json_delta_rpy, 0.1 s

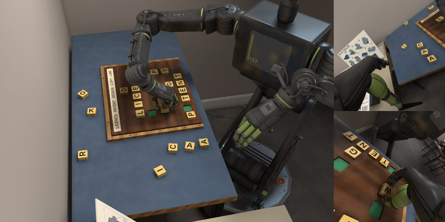R 363 -265 46, 0 0 -100, -80 60 0, 29, tips 15 26 124, 24 70 125, 6 70 126, -10 43 56, -22 42 51. L 403 141 221, 1 0 -100, -87 50 -1, 96, tips 15 12 123, 21 -106 124, 4 -106 125, -13 -107 122, -28 -104 102. Base. Camera 1100 395 1016, -53 -46 -71, -66 75 0

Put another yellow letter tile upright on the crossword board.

{"right": {"position": {"x": -0.4, "y": 0.1, "z": -1.8}, "rotation": {"roll": 0.2, "pitch": 0.2, "yaw": 0.2}, "grip": 0.15}}
